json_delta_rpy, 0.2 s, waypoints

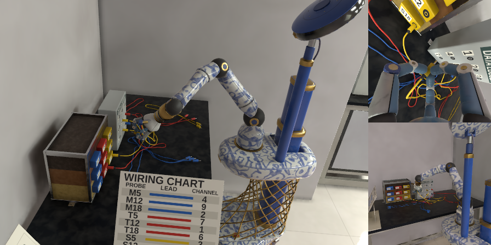R 675 80 144, 64 -29 -71, -2 -93 36, 10, tips 0 -14 132, 9 5 130, -11 8 132. Base. Camera 710 1411 990, -17 -85 -50, -99 15 7

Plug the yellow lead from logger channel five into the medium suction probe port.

{"arm": {"position": {"x": 62.1, "y": 63.2, "z": -8.1}, "rotation": {"roll": -0.4, "pitch": -1.4, "yaw": 10.0}, "grip": 0.00, "thumb": {"thumb_x": 0.0, "thumb_y": 2.6, "thumb_z": -1.3}, "index": {"index_x": -0.9, "index_y": -0.6, "index_z": -0.3}, "middle": {"middle_x": 2.1, "middle_y": -3.9, "middle_z": -2.0}}, "base": {"forward": -0.4, "left": 0.1, "turn_left": 0.0}}
